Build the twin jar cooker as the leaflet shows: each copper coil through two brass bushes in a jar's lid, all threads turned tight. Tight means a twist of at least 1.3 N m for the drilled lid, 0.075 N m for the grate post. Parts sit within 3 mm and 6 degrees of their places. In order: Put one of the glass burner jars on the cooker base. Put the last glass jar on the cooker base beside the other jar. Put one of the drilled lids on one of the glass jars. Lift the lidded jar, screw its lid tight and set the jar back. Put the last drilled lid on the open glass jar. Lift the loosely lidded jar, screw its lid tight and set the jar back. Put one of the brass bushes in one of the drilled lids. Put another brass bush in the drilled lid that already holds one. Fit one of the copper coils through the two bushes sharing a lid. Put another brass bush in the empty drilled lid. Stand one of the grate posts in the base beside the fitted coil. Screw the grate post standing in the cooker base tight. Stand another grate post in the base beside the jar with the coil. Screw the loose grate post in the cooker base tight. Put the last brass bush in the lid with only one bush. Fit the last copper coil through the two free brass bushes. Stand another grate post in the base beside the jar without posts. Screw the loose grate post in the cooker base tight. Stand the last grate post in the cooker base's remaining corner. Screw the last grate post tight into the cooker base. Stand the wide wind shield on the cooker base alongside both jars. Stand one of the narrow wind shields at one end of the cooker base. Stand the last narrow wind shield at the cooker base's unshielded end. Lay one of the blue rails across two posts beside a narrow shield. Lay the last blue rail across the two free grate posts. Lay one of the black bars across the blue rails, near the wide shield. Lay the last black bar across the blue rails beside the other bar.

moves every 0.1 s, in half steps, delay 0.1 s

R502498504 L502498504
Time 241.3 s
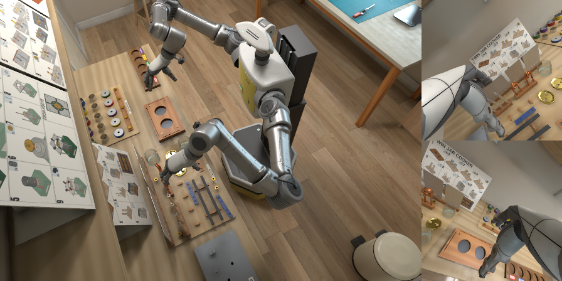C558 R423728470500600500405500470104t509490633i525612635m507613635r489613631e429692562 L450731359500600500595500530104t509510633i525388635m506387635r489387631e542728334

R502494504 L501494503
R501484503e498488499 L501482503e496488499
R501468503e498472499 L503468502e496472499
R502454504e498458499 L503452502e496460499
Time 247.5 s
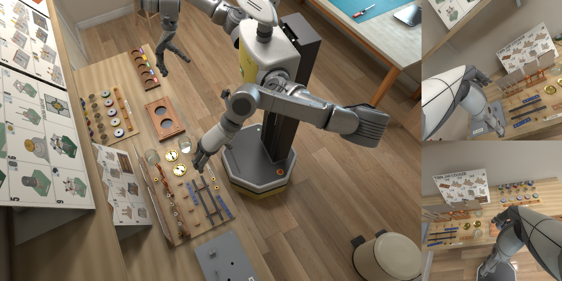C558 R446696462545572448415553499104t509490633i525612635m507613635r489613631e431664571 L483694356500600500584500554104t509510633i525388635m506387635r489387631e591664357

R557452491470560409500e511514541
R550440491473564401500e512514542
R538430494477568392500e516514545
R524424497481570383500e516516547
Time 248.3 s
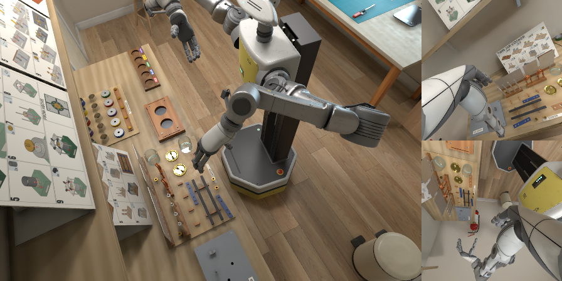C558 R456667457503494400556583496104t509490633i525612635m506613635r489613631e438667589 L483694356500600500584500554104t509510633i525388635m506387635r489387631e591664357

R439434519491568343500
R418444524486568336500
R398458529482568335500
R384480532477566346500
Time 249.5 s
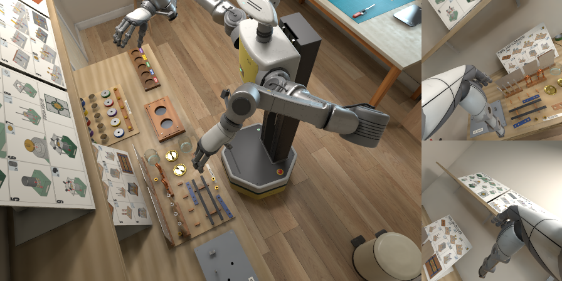C558 R401683480460580455454440434104t509490633i525612635m506613635r489613631e443684604 L483694356500600500584500554104t509510633i525388635m506387635r489387631e591664357

R497604561529534454500e488530497
R509596562531530458500e489526498
R518586558530526463500e489524495
R523574555527522468500e491524496
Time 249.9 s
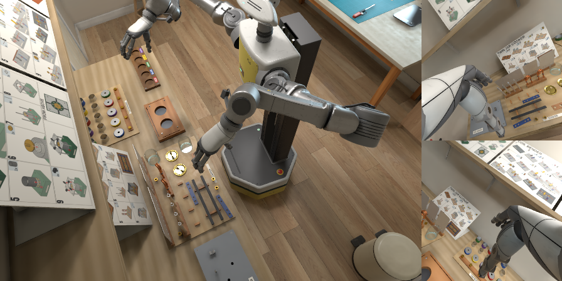C558 R402701492478594476428467438104t509490633i525612635m506613635r489613631e442689605 L483694356500600500584500554104t509510633i525388635m506387635r489387631e591664357

R524562550525516474500e493518495
R523550545523512477500e495512497
R523538537521510480500e493510495
R520528528516508484500e492512494
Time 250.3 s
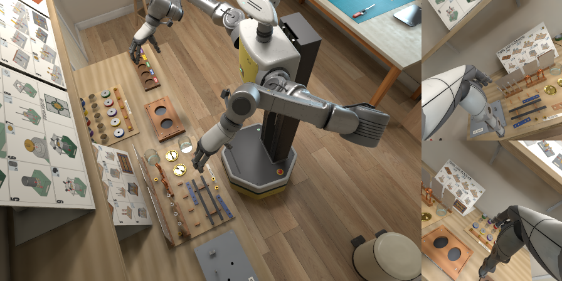C558 R408715503496600495417493444104t509490633i525612635m506613635r489613631e441693605 L483694356500600500584500554104t509510633i525388635m506387635r489387631e591664357

R514518519511504491500e493510495
R508510510
R504502505503500499500
hold
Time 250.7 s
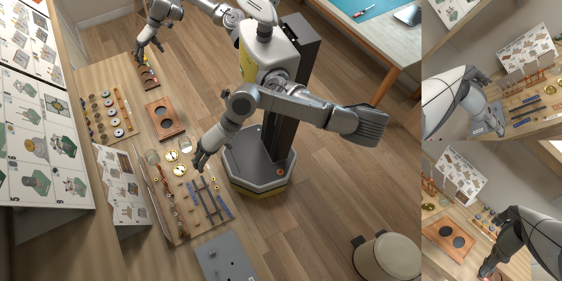C558 R409718505500600500416500446104t509490633i525612635m506613635r489613631e441694605 L483694356500600500584500554104t509510633i525388635m506387635r489387631e591664357

hold
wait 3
R505498503
hold
hold
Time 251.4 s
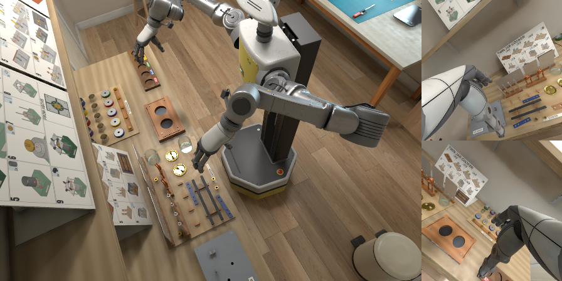C558 R410718506500600500416500446104t509490633i525612635m506613635r489613631e441694605 L483694356500600500584500554104t509510633i525388635m506387635r489387631e591664357

hold
R499490480500498500500t500501500i500499500m500499500r500499500
R497482452500496500500t501504501i500496501m500496500r500496500
R493476422500494500500t501506500i500494500m500495500r500495500
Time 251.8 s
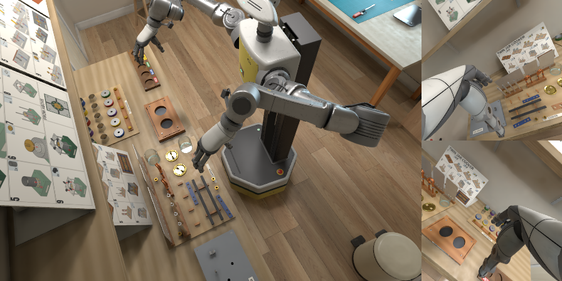C558 R409717503500600500417500445104t509491633i525611635m506612635r489612631e439694604 L483694356500600499584500554104t509510633i525388635m506387635r489387631e591664357

R493472401500492500500t501506500i500495500m500495500r500495500
R498472390500490500500t501504500i500496500m500495500r500495500
R503476386500488500500t500501500i500499500m500499500r500495500
R507484386499488502500t500507501i500496500m500498500r500497500
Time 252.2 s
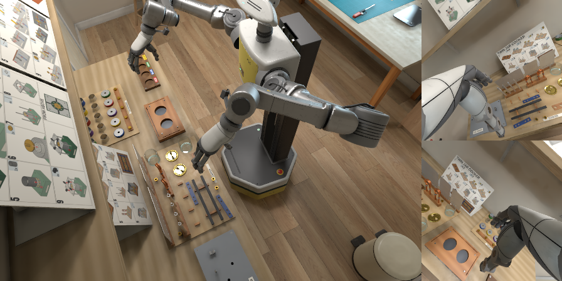C558 R408711479501600501421501439091t510498634i525604636m506605635r489605631e424693579 L482694356500600500584500554104t509510633i525388635m506387635r489387631e591664357

R513490385499488502500t500502500i500499500
R522496387499486502500t500503500i500499500
R531498388497486501500t500498500m500498500
R543500394497486501500
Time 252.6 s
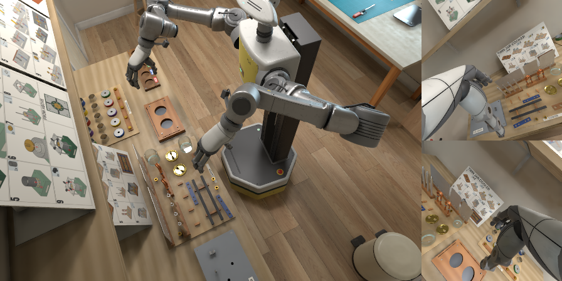C558 R412710455501600501427501432086t510501634i525602636m506604635r489604631e418692555 L483694356500600499584500554104t509510633i525388635m506387635r489387631e591664357

R556502400497486501500
R567512410497484501500
R570532422497486501500
R561562442499488502500
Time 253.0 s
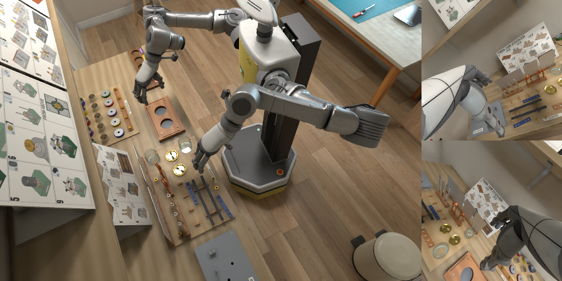C558 R422712438501600501433501426087t510500634i525602636m506603635r489604631e417691540 L483694356500600500584500554104t509510633i525388635m506387635r489387631e591664357

R548588462497492501500e497550466
R536606479497494501500
R531612487498496499500
R530614489498496499500
